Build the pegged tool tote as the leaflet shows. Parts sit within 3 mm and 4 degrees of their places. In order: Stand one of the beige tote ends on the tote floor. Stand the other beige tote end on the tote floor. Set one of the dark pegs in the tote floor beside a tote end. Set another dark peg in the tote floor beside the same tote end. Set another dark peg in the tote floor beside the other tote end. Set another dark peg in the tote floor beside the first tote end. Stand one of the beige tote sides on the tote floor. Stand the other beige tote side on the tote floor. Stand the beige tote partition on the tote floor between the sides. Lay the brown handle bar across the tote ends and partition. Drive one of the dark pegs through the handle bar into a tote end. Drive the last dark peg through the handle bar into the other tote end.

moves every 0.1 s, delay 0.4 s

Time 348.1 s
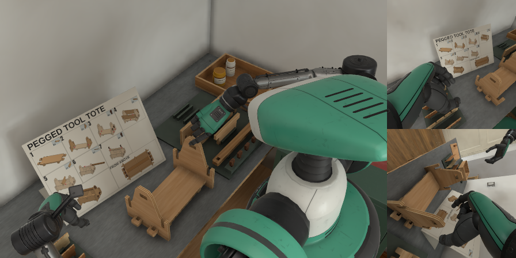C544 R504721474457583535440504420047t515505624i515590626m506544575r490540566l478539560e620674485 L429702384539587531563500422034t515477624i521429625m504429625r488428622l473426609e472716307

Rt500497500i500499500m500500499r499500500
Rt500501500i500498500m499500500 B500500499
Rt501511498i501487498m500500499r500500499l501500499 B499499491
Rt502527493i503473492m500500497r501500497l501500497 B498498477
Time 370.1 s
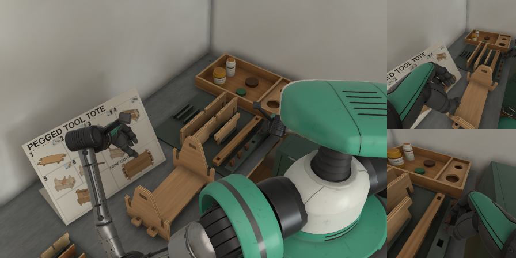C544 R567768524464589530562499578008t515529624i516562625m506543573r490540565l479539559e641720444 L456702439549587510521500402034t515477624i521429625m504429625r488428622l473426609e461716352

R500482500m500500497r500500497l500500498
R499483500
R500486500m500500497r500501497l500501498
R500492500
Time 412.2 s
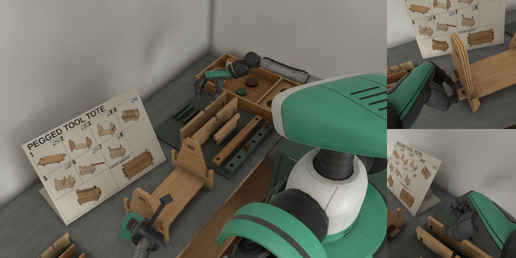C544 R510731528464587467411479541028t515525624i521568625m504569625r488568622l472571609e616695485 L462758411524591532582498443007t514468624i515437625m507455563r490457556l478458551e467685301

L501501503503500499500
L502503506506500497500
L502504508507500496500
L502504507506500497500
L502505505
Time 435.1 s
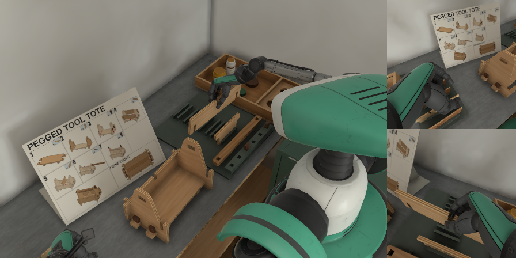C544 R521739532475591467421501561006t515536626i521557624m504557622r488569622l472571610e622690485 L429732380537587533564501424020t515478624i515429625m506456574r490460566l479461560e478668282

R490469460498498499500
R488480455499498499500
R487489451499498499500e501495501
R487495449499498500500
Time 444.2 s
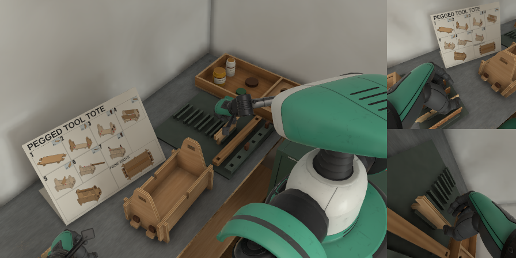C544 R533755527529588537422500563028t515525625i522568625m504568625r488569622l472571610e620690486 L429732380537587533564501424020t515478624i515429625m506456574r490460566l479461560e478668282

R500512500501500499500
R500517501
R500521500
R500519500
R500514500
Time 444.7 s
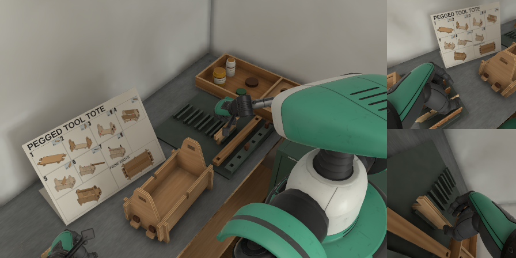C544 R533757526529588537422499563028t515525625i522568625m504568625r488569622l472571610e620690486 L429732380537587533564501424020t515478624i515429625m506456574r490460566l479461560e478668282

R500507499
R500502499
hold
hold
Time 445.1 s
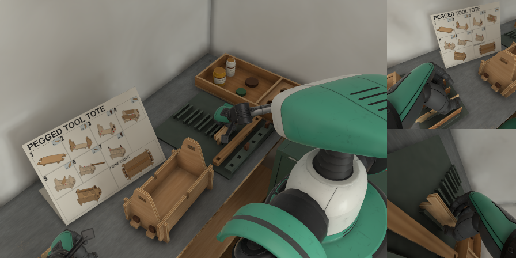C544 R533765527530588538422500563028t515525625i522568625m504568625r488569622l472571610e618694485 L429732380537587533564501424020t515478624i515429625m506456574r490460566l479461560e478668282

Rt500506500i501497500m499497500
Rm500494498
Rt500506500i500497500
Rt501506500i500496500m500494498
Rt501507499m500495498
Rt501507499i500496499m500495498
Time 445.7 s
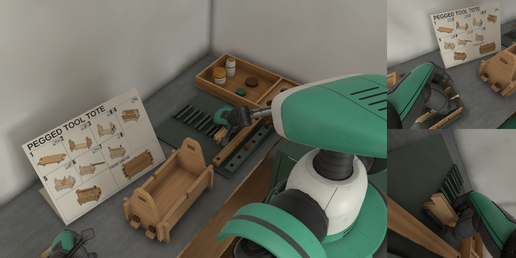C544 R533767527530588538422500562026t515527625i522568625m504568625r488569622l472571610e618695484 L429732380537587533564501424020t515478624i515429625m506456574r490460566l479461560e478668282

Rt501507499i499495499m500496499
Rt500508499i499495499m501496499
Rt500509498i499496499
Rt499511497i500495498
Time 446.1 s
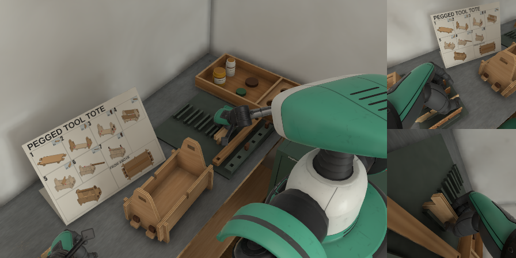C544 R533767527530588538422500563012t516535625i522563625m504560623r488569622l472571610e618695484 L429732380537587533564501424020t515478624i515429625m506456574r490460566l479461560e478668282

Rt499511497m500496498
hold
R501499500t499511497
R500493500
R500486500
R500480500
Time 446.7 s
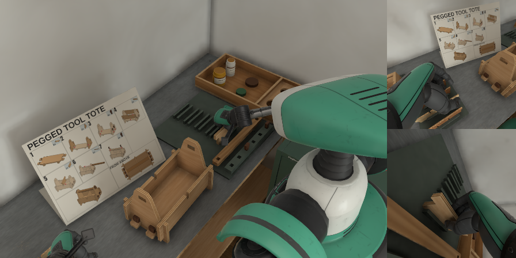C544 R533767527530588538422500562007t516538625i522560624m504559623r488569622l472571610e618695484 L429732380537587533564501424020t515478624i515429625m506456574r490460566l479461560e478668282

R500477500
R500479500
R499483500
R500490501
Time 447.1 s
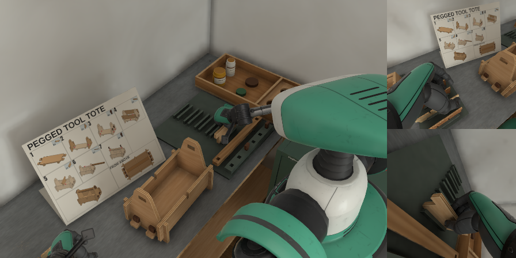C544 R533764527530588538422500563007t515538625i522560624m504560623r488569622l472571610e619694485 L429732380537587533564501424020t515478624i515429625m506456574r490460566l479461560e478668282

hold
R500499500
hold
R499499499
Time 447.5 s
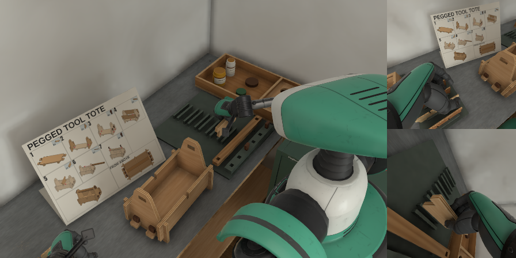C544 R533755527530588538422499563006t515538625i522560624m504560623r488569622l472571610e620690485 L429732380537587533564501424020t515478624i515429625m506456574r490460566l479461560e478668282

R493495498500497500500
R485490497500495500500
R476485495500492500500
R469481494500490500500e483499504
R464477493500488499500e479498505
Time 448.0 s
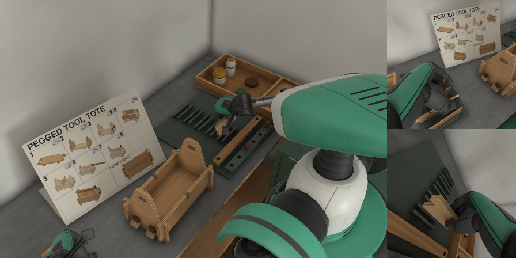C544 R533754527530588538422500562006t515538625i522560624m504560623r488569622l472571610e620690486 L429732380537587533564501424020t515478624i515429625m506456574r490460566l479461560e478668282

R460475492501486499500
R458475489501485499500
R458476487500485500500
R459479481500485500500
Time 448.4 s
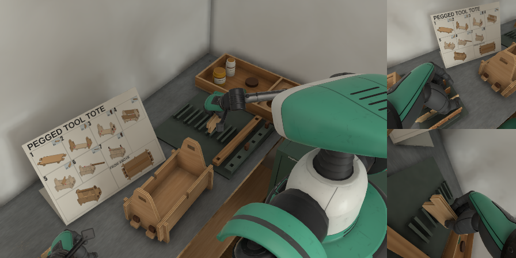C544 R521747525525588541414500551006t515538625i522560624m504560623r488569622l472571610e615690487 L429732380537587533564501424020t515478624i515429625m506456574r490460566l479461560e478668282

R460483475500484500500
R463488469500484499500
R466492464500484499500e476499498
R470495460500485500500
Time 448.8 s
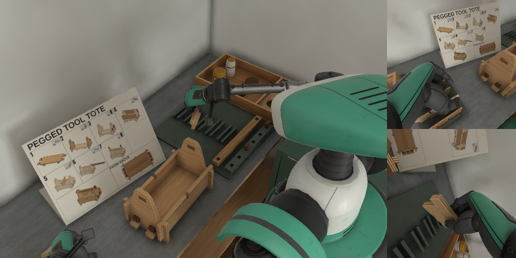C544 R502737520517587546405501531006t515538625i522560624m504560623r488569622l472571610e604691488 L429732380537587533564501424020t515478624i515429625m506456574r490460566l479461560e478668282

R474498457500485500500
R480500454500485500500
R485499452500485500500
R492500450500485499500
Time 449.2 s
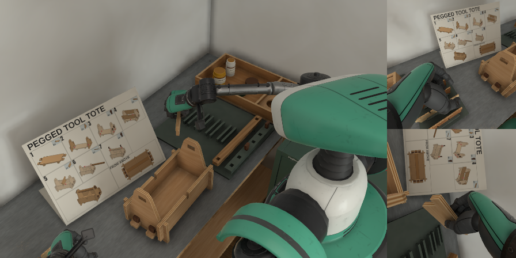C544 R486732506507587549400503508006t515538625i522560624m504560623r488569622l472571610e592691488 L429732380537587533564501424020t515478624i515429625m506456574r490460566l479461560e478668282

R498500449500485499500
R503500449500485499500e497501499
R508500450500485499500
R510500452499486499500
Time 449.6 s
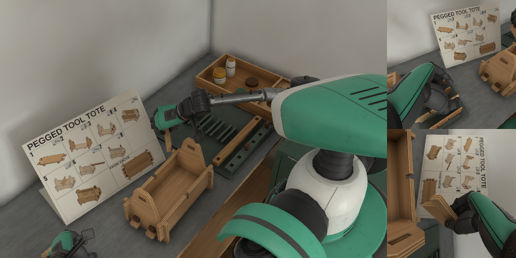C544 R477732486496587550401504485006t515538625i522560624m504560623r488569622l472571610e585693486 L429732380537587533564501424020t515478624i515429625m506456574r490460566l479461560e478668282

R510503456499487499500
R507510466500490499500
R504518477500494500500
R502521489499497500500
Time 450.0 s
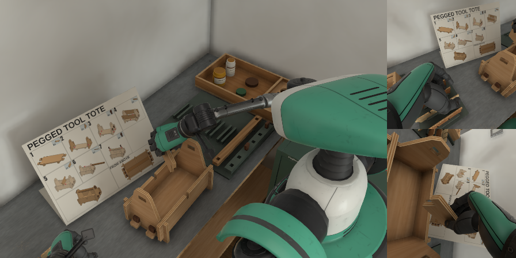C544 R478732464486586548407506463006t515538625i522560624m504560623r488569622l472571610e583694485 L429732380537587533564501424020t515478624i515429625m506456574r490460566l479461560e478668282

R501518496
R501510500
hold
hold
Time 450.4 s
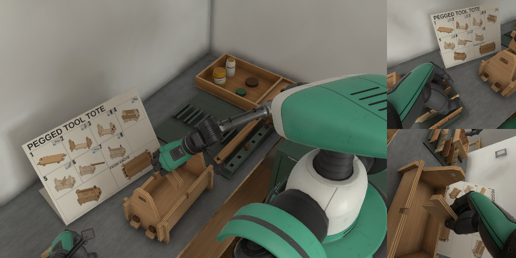C544 R480738450481587546413506451006t515538625i522560624m504560623r488569622l472571610e582697483 L429732380537587533564501424020t515478624i515429625m506456574r490460566l479461560e478668282

hold
R500505500500500499500
R500510500501501498500
R500513500
R500514500500500500500
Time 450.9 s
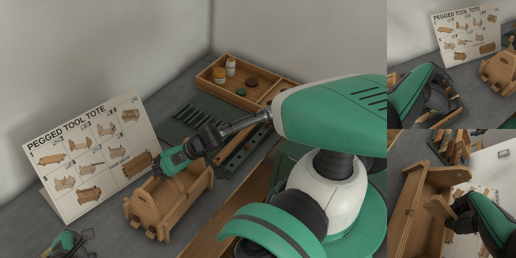C544 R480742450481587545413506451006t515538625i522560624m504560623r488569622l472571610e583699482 L429732380537587533564501424020t515478624i515429625m506456574r490460566l479461560e478668282

R501515500500498500500
R501515500500495500500
R501511500500490500500
R501506500499485500500
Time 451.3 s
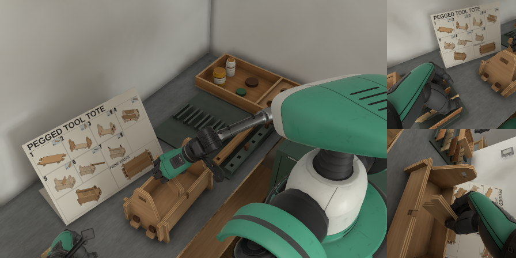C544 R480745450483587546413508452006t515538625i522560624m504560623r488569622l472571610e582700482 L429732380537587533564501424020t515478624i515429625m506456574r490460566l479461560e478668282

R501504501499482500500
R501504502500482500500e504487508
R501504501500485501500e502488506
R501502501499488501500e502492504
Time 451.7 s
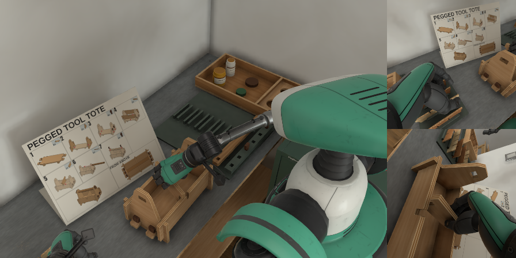C544 R480752450479587545417508445006t515538625i522560624m504560623r488569622l472571610e584701481 L429732380537587533564501424020t515478624i515429625m506456574r490460566l479461560e478668282

R501501501499493500500
hold
hold
hold
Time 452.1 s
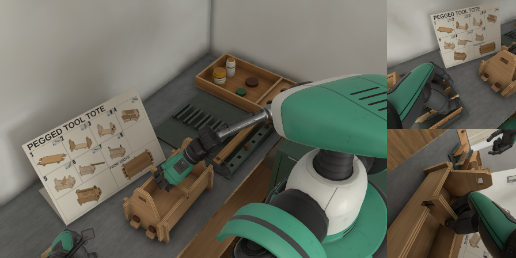C544 R480754450468587538434508426006t515538625i522560624m504560623r488569622l472571610e586697484 L429732380537587533564501424020t515478624i515429625m506456574r490460566l479461560e478668282

hold
hold
R501500499
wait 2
R500503500501499500500
R500507501
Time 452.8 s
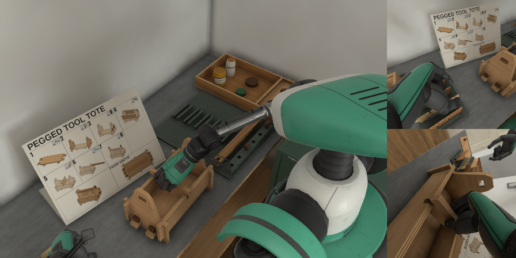C544 R480754450466587535438507422006t515538625i522560624m504560623r488569622l472571610e586696485 L429732380537587533564501424020t515478624i515429625m506456574r490460566l479461560e478668282

R500509501500499499500
R500510500
R500511499500500500500
R500511500
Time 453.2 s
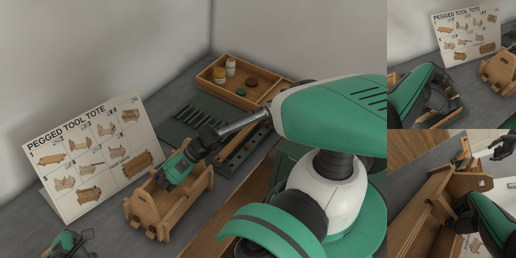C544 R480755450466587535439508421006t515538625i522560624m504560623r488569622l472571610e586696485 L429732380537587533564501424020t515478624i515429625m506456574r490460566l479461560e478668282

R500507500
hold
hold
Rt498502499i500496499m500497499
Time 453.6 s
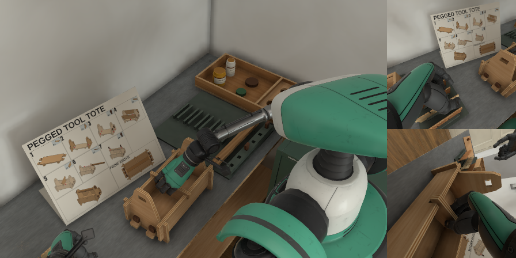C544 R480759450466587535439508421006t515538625i522560624m504559623r488569622l472571610e586698484 L429732380537587533564501424020t515478624i515429625m506456574r490460566l479461560e478668282

Rt499501500i500499500m500499500
Rt501500500i500501500m500501500r500501500l500501500
Rt501500500i500502500m500502500r500502500l500502500
Rt500499500i500502500m500502500r500503500l500503500
Rt500498499i500503500m500503500r500503500l500503500
Rt500494499i500506500m500506500r500505500l500505500
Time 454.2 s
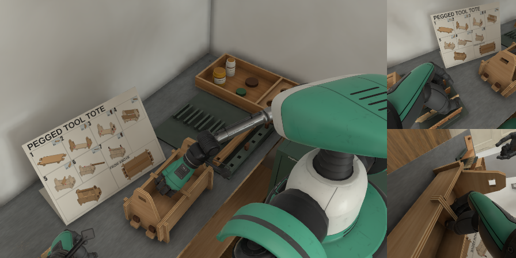C544 R480761450466587535439508421009t515536626i522560624m504560623r488569622l472571610e586698483 L429732380537587533564501424020t515478624i515429625m506456574r490460566l479461560e478668282

Rt500486499i500513501m500513502r500510500l501508500
Rt500485499i499515501m500514502r500511500l500511500
Ri499510501r500506500l500507499
Ri499503501m500503501r500500499l500501499
Rt500499500i500498500m500498500r500497500l500498500
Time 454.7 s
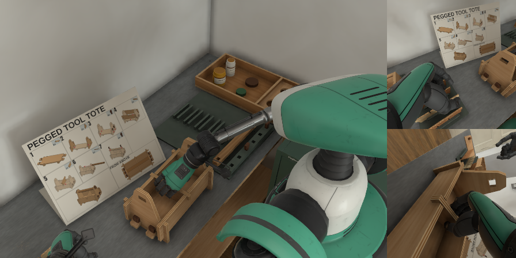C544 R480761450466587535439508421018t515532625i522565624m504565623r488575622l472577610e586698483 L429732380537587533564501424020t515478624i515429625m506456574r490460566l479461560e478668282

R500498500i500496500m500497500r500496500l500496500
R500491500r500496500l500496500
R501482500i500499500r500495500l500495500
R503473501499501500500l500496500
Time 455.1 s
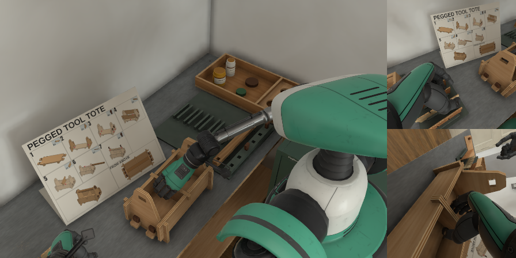C544 R480761450466587535439508421043t515519624i521577626m504577625r488582621l472584609e586698483 L429732380537587533564501424020t515478624i515429625m506456574r490460566l479461560e478668282

R508468501498503500500
R521474502495508500500
R534483503492512499500
R542488505491515499500
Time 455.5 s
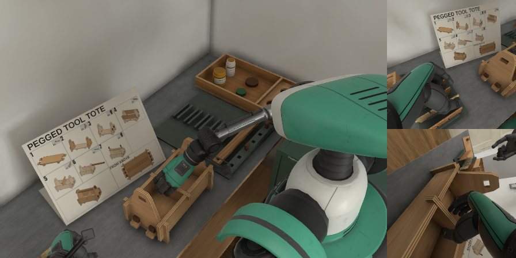C544 R480756451466587535439508421040t515519624i521574625m504574625r488576622l472579609e586697484 L429732380537587533564501424020t515478624i515429625m506456574r490460566l479461560e478668282

R543489505491516499500
R542490505490516499500
R540490507490516499500
R536491511490516499500
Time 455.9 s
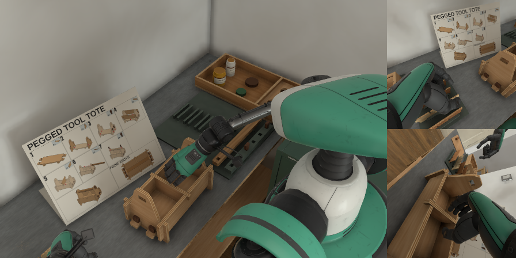C544 R491746451471590531429502430040t515519624i521574625m504574625r488575622l472577609e596693487 L429732380537587533564501424020t515478624i515429625m506456574r490460566l479461560e478668282

R531493515491515499500
R526494520491515499500
R522494524490516499500
R518496529490516499500
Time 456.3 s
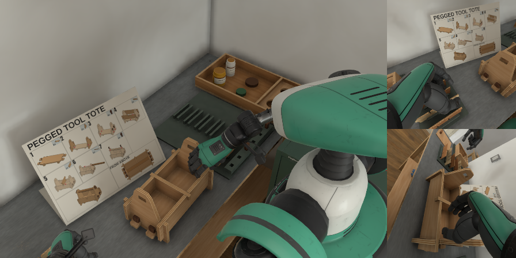C544 R510741454478594524414493449040t515519624i521574625m504574625r488575622l472577609e616689487 L429732380537587533564501424020t515478624i515429625m506456574r490460566l479461560e478668282

R513497533490515499500
R508498538491515499500
R504499542491516499500
R503500544491516499500
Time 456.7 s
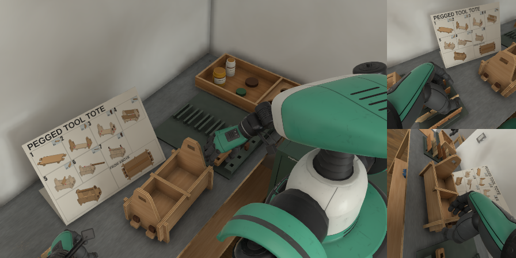C544 R521739462483597515405487473040t515519624i521574625m504574625r488575622l472577609e631679484 L429732380537587533564501424020t515478624i515429625m506456574r490460566l479461560e478668282

R503501544491516500500
R505504543491516500500
R508508541491515499500
R512511538491515499500
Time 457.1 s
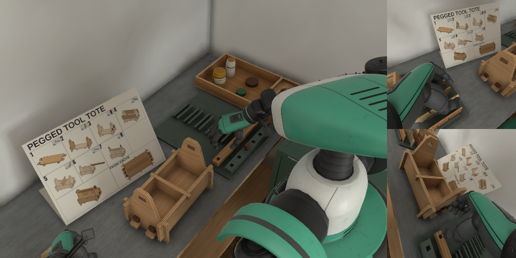C544 R525738479486599504401486498040t515519624i521574625m504574625r488575622l472577609e637674482 L429732380537587533564501424020t515478624i515429625m506456574r490460566l479461560e478668282

R515515535491516499500
R518519533491516500500
R521522531491516500500
R524524529491516499500
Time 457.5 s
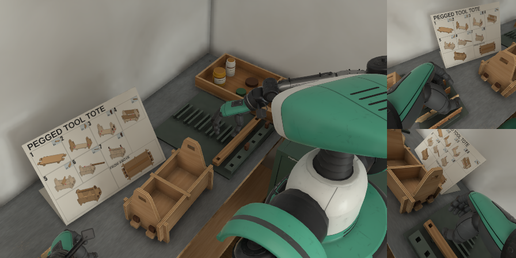C544 R528741497486599493403488523040t515519624i521574625m504574625r488575622l472577609e638673482 L429732380537587533564501424020t515478624i515429625m506456574r490460566l479461560e478668282

R524526527491515499500
R521528523492513499500
R516529518494510500500
R509526510497506500500
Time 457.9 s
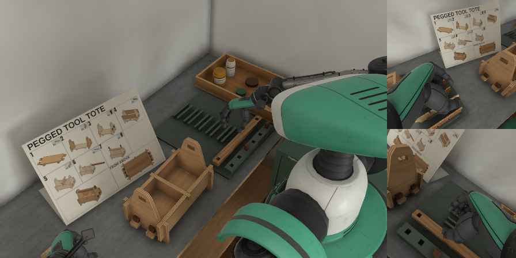C544 R537749510483597483412493547040t515519624i521574625m504574625r488575622l472577609e639672481 L429732380537587533564501424020t515478624i515429625m506456574r490460566l479461560e478668282

R504520504
R501511501
hold
hold
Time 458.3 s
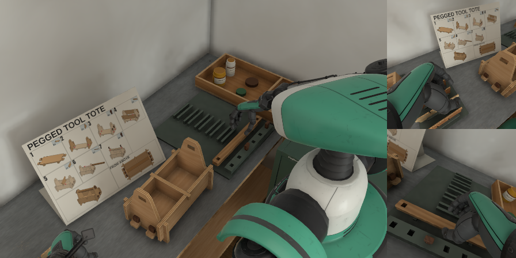C544 R545761519480595475421499562040t515519624i521574625m504574625r488575622l472577609e639675481 L429732380537587533564501424020t515478624i515429625m506456574r490460566l479461560e478668282

hold
hold
hold
R500499501
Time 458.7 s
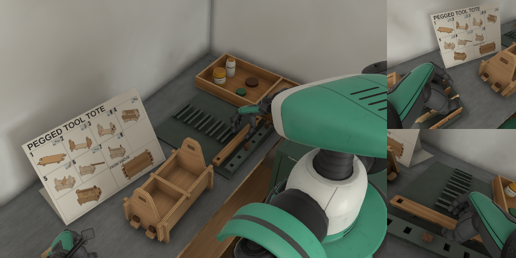C544 R545765519480595475422499562040t515519624i521574625m504574625r488575622l472577609e637677482 L429732380537587533564501424020t515478624i515429625m506456574r490460566l479461560e478668282

hold
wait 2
R499507500
R499515501
R499518500e492507503
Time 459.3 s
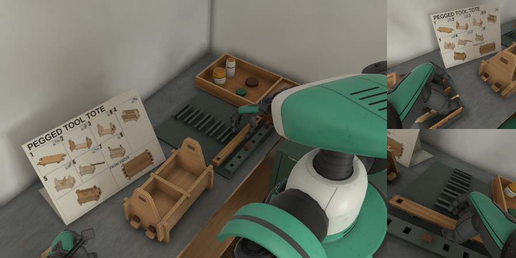C544 R545765520480595475422499562040t515519624i521574625m504574625r488575622l472577609e637677482 L429732380537587533564501424020t515478624i515429625m506456574r490460566l479461560e478668282

R500516500
R500509500
hold
hold
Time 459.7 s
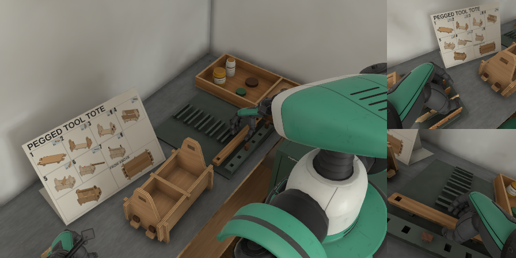C544 R545769520480595475422500562040t515519624i521574625m504574625r488575622l472577609e636679482 L429732380537587533564501424020t515478624i515429625m506456574r490460566l479461560e478668282

Rm500501501
Rt501507500i500494500
Rt501512500i501496501m500495501
Ri501496501m499495501
